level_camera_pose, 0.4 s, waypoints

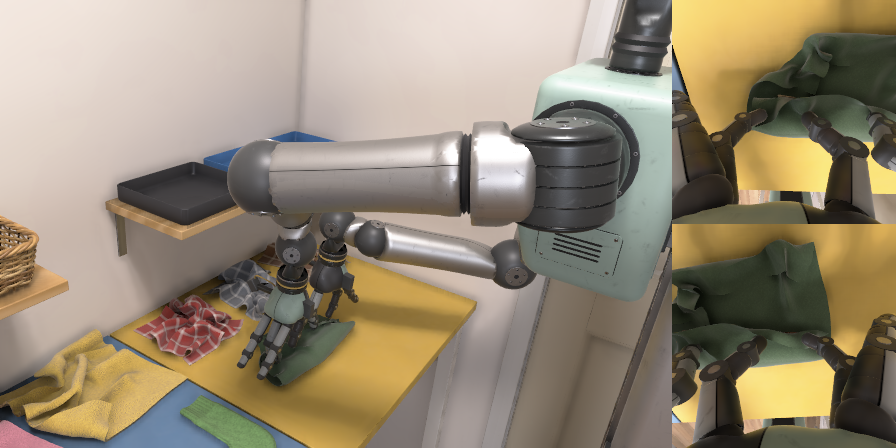R 25 701 1067, -7 100 5, 55 0 84, 40, tips 0 -29 145, 23 99 132, 0 28 147, -23 101 131. L -49 699 944, -6 100 4, 54 0 84, 40, tips 0 30 145, 23 -102 130, 0 -28 147, -23 -99 132. Base. Camera 1549, 3 41 91, 100 -8 0
R506675517493600505555500584040t500500500i500500500m500500500r500500500 L488675486494600504554500584040t500500500i500500500m500500500r500500500 B500500500

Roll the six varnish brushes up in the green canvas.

R501677521493600505555500584040i500504496r500501498 L482675490494600504554500584040t500501500i500499499r500496496
